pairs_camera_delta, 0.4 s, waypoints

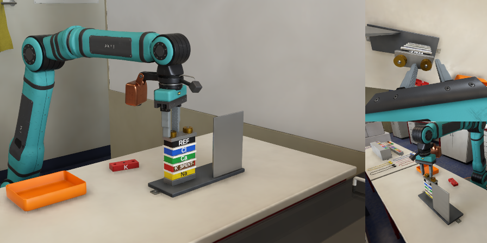R -32 24 1304, 0 97 25, -42 23 -88, 46. Camera 521, 0 -97 -25

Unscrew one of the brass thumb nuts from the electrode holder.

position x=+0 y=+2 z=+1 grip=-40
